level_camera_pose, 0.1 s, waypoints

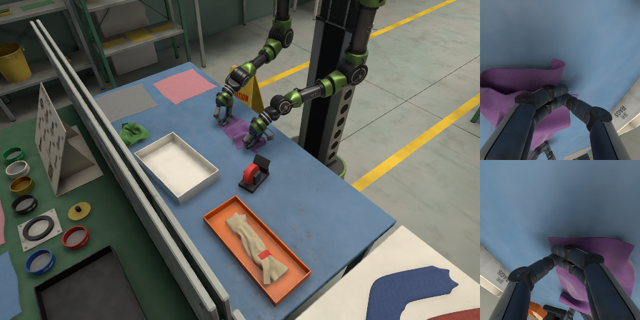R -116 931 1149, -16 90 -40, 82 35 46, 0, tips 0 -2 142, 12 -4 142, -12 1 145. L 3 931 989, -44 90 -4, -67 -35 -65, 0, tips 0 3 143, 12 3 142, -12 0 145. Base. Camera 944, -2 72 69, 100 3 0
R471733537484590460582535546000t500500500i500500500m500500500 L501733497456590496433465435000t500500500i500500500m500500500 B500500500

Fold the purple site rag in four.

R472733538485591460582534546001t500516491i500493497m500488493 L500729498458591497433467434000t500484491i500506496m500511493
